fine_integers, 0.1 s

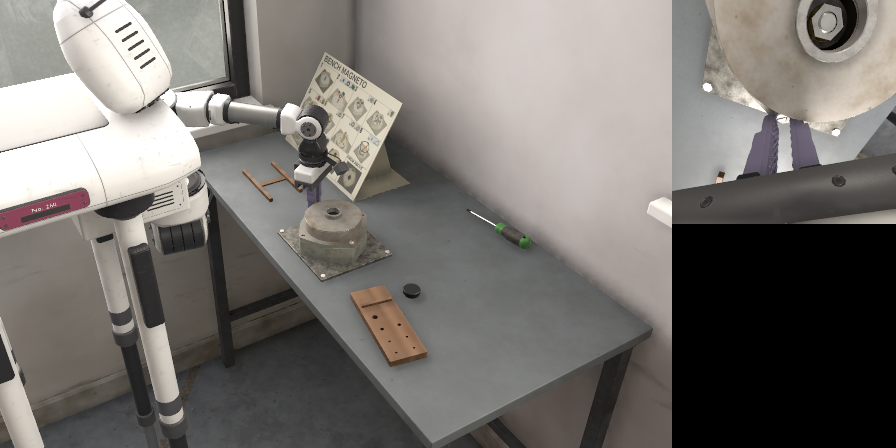R 617 105 72, 0 0 -100, -83 -56 0, 13. Base. Camera -118 -1211 1065, 42 70 -57, 85 -52 0
61721,10519,7185,-27680,14791,48,1318,0,0,0

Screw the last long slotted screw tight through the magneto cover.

61584,10485,7185,-29129,11691,53,1318,0,-1,0
